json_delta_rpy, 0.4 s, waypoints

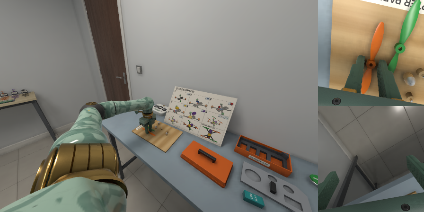R 398 -380 137, 0 0 -100, 0 100 0, 110. L 388 619 21, 0 0 -100, 94 34 0, 22. Base. Head 60 26. Camera 157 79 500, 45 78 -44, 86 -50 0

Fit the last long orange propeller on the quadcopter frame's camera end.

{"right": {"position": {"x": -0.1, "y": -0.2, "z": 0.6}, "rotation": {"roll": 0.2, "pitch": 0.0, "yaw": -0.1}}, "left": {"position": {"x": -0.3, "y": 0.5, "z": 6.4}, "rotation": {"roll": 0.0, "pitch": -0.1, "yaw": -0.5}, "grip": 0.00}}
